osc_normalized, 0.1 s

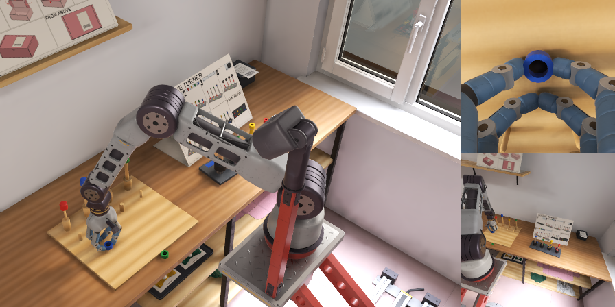R 769 281 26, 0 -1 -100, 9 100 -1, 21, tips 19 -18 147, 18 19 146, -18 6 142, -18 -6 142. Base. Camera -217 962 1425, 45 -61 -65, -77 -64 6

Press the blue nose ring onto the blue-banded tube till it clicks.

[0.000, 0.000, 0.049, 0.000, 0.000, 0.000, 0.90, 0.000, 0.000, 0.000, 0.000, 0.000, 0.000, 0.000, 0.000, 0.000, 0.000, 0.000, 0.007, 0.000, 0.000, 0.000]
